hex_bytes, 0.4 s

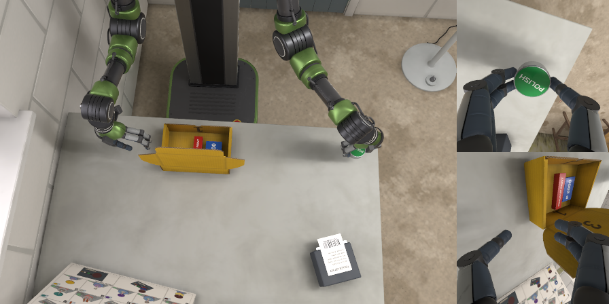R -304 1314 445, 56 81 -16, 82 -57 -2, 69, tips 0 -44 144, 12 42 145, -12 42 145. L 422 1364 444, 0 100 0, 100 0 9, 48, tips 0 33 145, 12 -33 147, -12 -32 147. Base. Camera 1435, -1 95 31, 100 1 0

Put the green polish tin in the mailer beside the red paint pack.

8027FC7FC80080080074A800800800800800800800800800A333555EB7F080ABD2BC3800800800800800800800800800800800800
